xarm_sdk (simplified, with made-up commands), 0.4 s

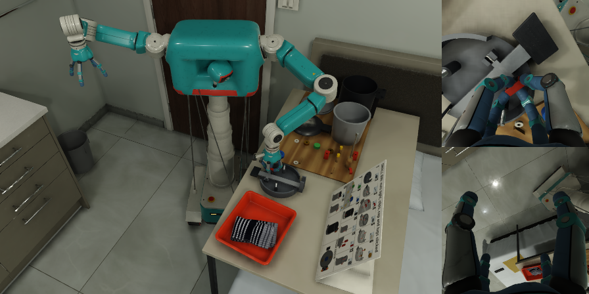R 321 -495 449, 0 0 -100, 0 100 0, 126, tips 0 -73 123, 72 0 123, 0 72 123, -72 0 123. L 431 281 44, -1 1 -100, -30 -95 -1, 25, tips 0 18 122, 11 0 123, 0 -20 122, -10 0 123. Base. Camera 1528 207 1239, -71 -10 -70, -10 99 -3
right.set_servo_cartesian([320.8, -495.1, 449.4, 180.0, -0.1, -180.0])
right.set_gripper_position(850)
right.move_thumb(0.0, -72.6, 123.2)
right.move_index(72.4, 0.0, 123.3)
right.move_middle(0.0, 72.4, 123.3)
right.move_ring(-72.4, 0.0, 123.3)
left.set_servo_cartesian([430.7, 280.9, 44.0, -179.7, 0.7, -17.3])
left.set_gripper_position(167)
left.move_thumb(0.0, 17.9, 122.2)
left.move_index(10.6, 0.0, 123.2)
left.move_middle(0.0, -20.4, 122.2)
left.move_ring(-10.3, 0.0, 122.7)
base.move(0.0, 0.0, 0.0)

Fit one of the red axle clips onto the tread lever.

right.set_servo_cartesian([320.7, -494.9, 449.5, 180.0, -0.1, -180.0])
right.move_index(72.3, 0.0, 123.3)
right.move_ring(-72.3, 0.0, 123.3)
left.set_servo_cartesian([430.0, 280.0, 43.6, -177.7, 0.3, -17.3])
left.set_gripper_position(64)
left.move_thumb(0.0, 13.5, 120.2)
left.move_index(1.6, 1.0, 118.2)
left.move_middle(0.0, -12.4, 119.1)
left.move_ring(-2.3, 1.0, 118.7)
base.move(-0.2, 0.0, 0.0)
